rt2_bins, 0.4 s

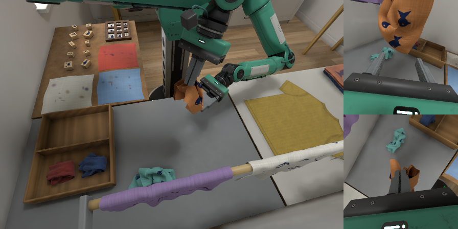R 535 -150 391, 27 -33 -90, -77 -64 0, 2. L 492 -88 214, 43 -89 -15, -90 -44 1, 71. Base. Camera 826 -284 719, -50 15 -85, 24 97 3

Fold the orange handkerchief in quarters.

0 128 128 128 128 128 128 255 139 108 128 126 127 129 91 128 128 128
